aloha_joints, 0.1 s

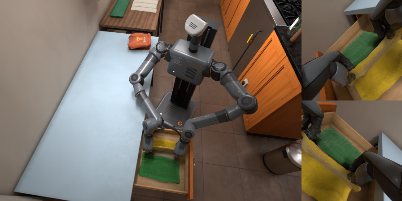R joints 64 26 -66 75 52 -65 41, 661 21 739, -17 -7 -98, 91 38 -18, 1, tips 20 41 122, 25 59 125, 6 57 124, -13 52 121. L joints 87 67 -110 111 56 -48 89, 594 191 743, -16 -6 -98, -97 -14 17, 2, tips 15 -41 122, 25 -59 124, 6 -60 125, -13 -53 121. Torso joints 514. Base. Camera 956 167 1841, -48 -25 -84, -49 87 2
[1.524, 1.178, -1.916, 1.941, 0.975, -0.829, 1.559, 0.02, 0.015, -0.041, 0.122, 0.025, -0.059, 0.124, 0.006, -0.060, 0.125, -0.013, -0.053, 0.121, 1.123, 0.446, -1.150, 1.314, 0.901, -1.142, 0.713, 0.01, 0.020, 0.041, 0.122, 0.025, 0.059, 0.125, 0.006, 0.057, 0.124, -0.013, 0.052, 0.121, 0.514, 0.000, 0.000, 0.000]

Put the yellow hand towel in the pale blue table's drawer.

[1.524, 1.179, -1.916, 1.942, 0.975, -0.830, 1.560, 0.00, 0.020, -0.061, 0.112, 0.024, -0.044, 0.119, 0.006, -0.052, 0.121, -0.013, -0.053, 0.121, 1.125, 0.444, -1.149, 1.309, 0.901, -1.141, 0.710, 0.00, 0.020, 0.063, 0.112, 0.024, 0.043, 0.119, 0.006, 0.050, 0.121, -0.013, 0.052, 0.121, 0.514, 0.000, 0.000, 0.000]
